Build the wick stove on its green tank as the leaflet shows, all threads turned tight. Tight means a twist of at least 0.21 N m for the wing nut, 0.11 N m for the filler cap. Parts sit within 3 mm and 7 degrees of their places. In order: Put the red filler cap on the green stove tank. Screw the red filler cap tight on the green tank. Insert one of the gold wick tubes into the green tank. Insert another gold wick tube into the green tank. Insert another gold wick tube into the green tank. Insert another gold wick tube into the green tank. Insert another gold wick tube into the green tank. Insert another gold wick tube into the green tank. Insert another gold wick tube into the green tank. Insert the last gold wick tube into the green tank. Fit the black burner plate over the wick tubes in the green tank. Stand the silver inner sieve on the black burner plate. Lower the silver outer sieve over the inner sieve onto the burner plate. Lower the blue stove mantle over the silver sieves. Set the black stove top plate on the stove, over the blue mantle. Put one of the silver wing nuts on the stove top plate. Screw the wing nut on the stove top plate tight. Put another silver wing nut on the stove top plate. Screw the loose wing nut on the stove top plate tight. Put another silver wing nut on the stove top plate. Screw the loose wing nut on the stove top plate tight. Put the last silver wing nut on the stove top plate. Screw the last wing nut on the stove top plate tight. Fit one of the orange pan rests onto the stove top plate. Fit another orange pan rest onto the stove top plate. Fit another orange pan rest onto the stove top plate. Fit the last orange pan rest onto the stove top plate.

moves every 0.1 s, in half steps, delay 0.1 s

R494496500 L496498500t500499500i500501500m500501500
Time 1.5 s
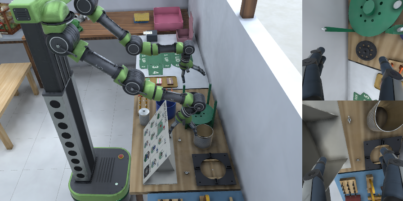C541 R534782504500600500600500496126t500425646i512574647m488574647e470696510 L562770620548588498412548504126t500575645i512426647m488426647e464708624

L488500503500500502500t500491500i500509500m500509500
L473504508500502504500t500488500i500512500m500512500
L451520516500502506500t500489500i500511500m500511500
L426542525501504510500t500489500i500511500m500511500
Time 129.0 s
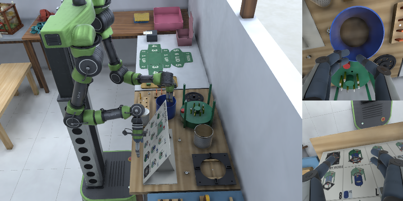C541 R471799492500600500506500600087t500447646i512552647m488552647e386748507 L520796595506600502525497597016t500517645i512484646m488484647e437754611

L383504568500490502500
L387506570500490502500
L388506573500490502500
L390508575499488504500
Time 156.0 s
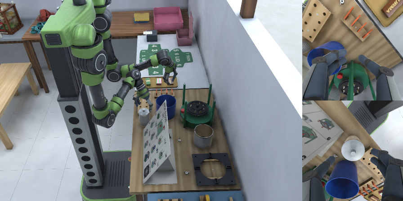C541 R477796576500600500422500562087t500447646i512552647m488552647e425755511 L521789634499600499578501563028t500523645i512478647m488478647e423755619

L474540528
L486522514
L493510505
hold
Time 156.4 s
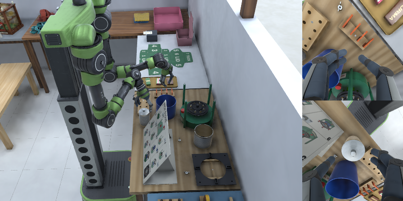C541 R477796575500600500422500562087t500447646i512552647m488552647e425755511 L517796639500600499578501563028t500523645i512478647m488478647e419755618

hold
hold
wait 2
R496514497
R495530495
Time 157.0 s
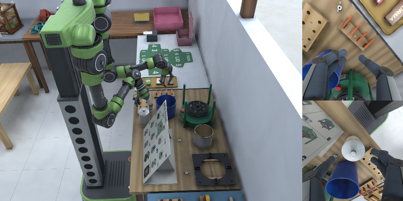C541 R477797575500600500422500562087t500447646i512552647m488552647e425755510 L517796639500600499578501563028t500523645i512478647m488478647e419755618

R495546495
R496552497t500503500i500496500m500496500
R498548498t500504500
R498538498t500504500i500495500m500495500
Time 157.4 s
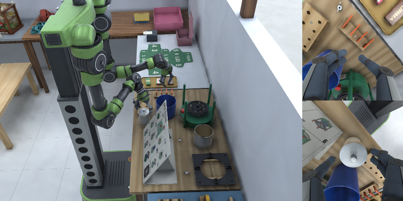C541 R476804575500600500422500562085t500449646i512550647m488550647e424755509 L517796639500600499578501563028t500523645i512478647m488478647e419755618

Rt500504500i500495500m500495500
R498508500t500504500i500495500m500495500
R498502500t500504500i500495500m500495500
Rt500504500i500495500m500495500
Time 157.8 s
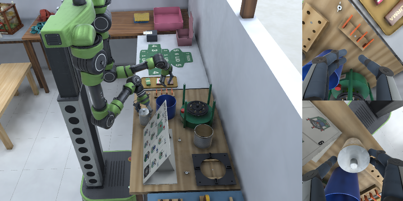C541 R476808575500600500422500562074t500453646i512545647m488545647e424755509 L517796639500600499578501563028t500523645i512478647m488478647e419755618

Rt500505500i500495500m500495500
Rt500505500i500495500m500495500
Rt500500499i500495500m500499500
Rt500504500i500497500m500497500
Rt500511499i500493499m500492499
Rt500518498i500489499m500488499
